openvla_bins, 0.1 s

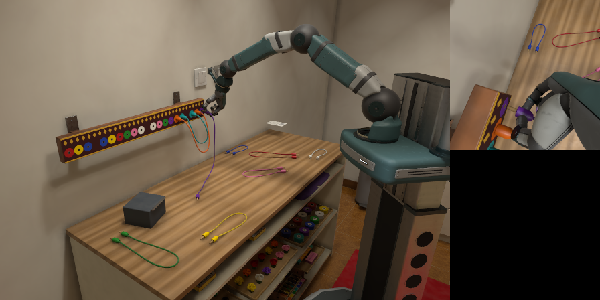R -89 -164 1512, -74 67 11, 50 42 76, 3, tips 18 34 106, 19 58 108, 6 45 62. Base. Camera 1506, 0 -93 -37

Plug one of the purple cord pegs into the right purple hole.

127 128 129 129 127 128 0 128 128 128 128 128 128 128 128 128 128 128 128
